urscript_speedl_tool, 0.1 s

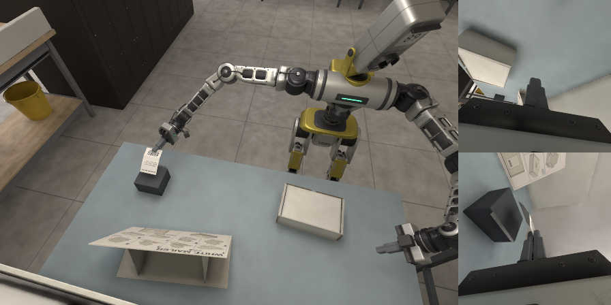R -342 854 673, -56 20 -81, -5 -98 -20, 0. L 495 847 235, -58 82 4, -7 0 -100, 0. Base. Camera 1008, -1 79 61, 100 1 0

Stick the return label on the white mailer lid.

speedl(in_tool([0.000, 0.000, 0.000, 0.00, 0.00, 0.00]), a=5) # right
rq_move(254) # right
speedl(in_tool([0.000, 0.000, 0.000, 0.00, 0.00, 0.00]), a=5) # left
rq_move(255) # left
set_base([-0.108, -0.001, -0.24])
